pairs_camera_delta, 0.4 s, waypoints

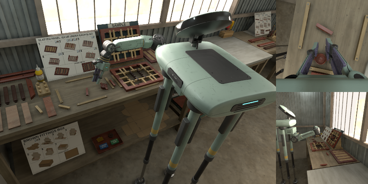R -282 -79 1280, -40 86 33, -68 -52 52, 22. Base. Camera 861, 11 -77 -63

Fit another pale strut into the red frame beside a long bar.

position x=-76 y=+53 z=-77 rotation rx=-2.9 ry=+19.6 rz=+16.5 | base forward=+0 left=+0 turn_left=+0.0
